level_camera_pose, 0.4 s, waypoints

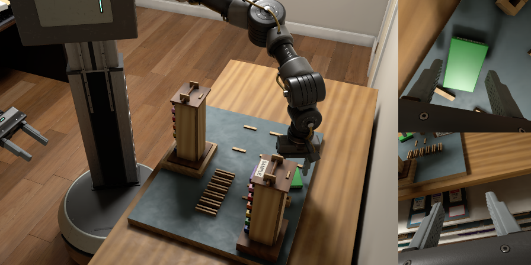R -430 747 828, 82 47 -33, -37 0 -93, 56. L 271 876 872, 0 100 0, -100 0 -2, 58. Base. Camera 1756, 0 64 77, 100 0 0
R393687457582547467463500407056 L568719468500600500400500498058 B500500500

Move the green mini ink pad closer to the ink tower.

R393687457582548467462500407056 L568725468501600500400501499058
